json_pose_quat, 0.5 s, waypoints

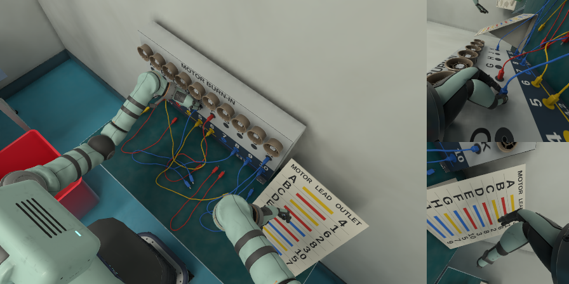R 457 -299 286, -10 -56 -82, 98 -18 0, 81, tips 13 -10 103, 18 89 104, 3 90 105. L 664 186 185, 54 -23 -81, -7 95 -31, 1, tips 15 -30 103, 14 -49 105, 6 -37 52. Base. Camera 230 -235 1075, 36 27 -89, 66 -75 4
{"right": {"position": [0.457, -0.299, 0.286], "rotation": [0.193, 0.734, 0.610, -0.228], "gripper": 0.081, "thumb": [0.013, -0.010, 0.103], "index": [0.018, 0.089, 0.104], "middle": [0.003, 0.090, 0.105]}, "left": {"position": [0.664, 0.186, 0.185], "rotation": [0.274, -0.076, 0.948, -0.142], "gripper": 0.001, "thumb": [0.015, -0.030, 0.103], "index": [0.014, -0.049, 0.105], "middle": [0.006, -0.037, 0.052]}, "base": [0.000, 0.000, 0.000]}

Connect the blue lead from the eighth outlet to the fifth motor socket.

{"right": {"position": [0.460, -0.298, 0.284], "rotation": [0.193, 0.734, 0.610, -0.229]}, "left": {"position": [0.661, 0.187, 0.184], "rotation": [0.275, -0.079, 0.948, -0.141], "gripper": 0.000, "thumb": [0.017, -0.055, 0.092], "index": [0.019, -0.022, 0.090], "middle": [0.006, -0.037, 0.053]}}
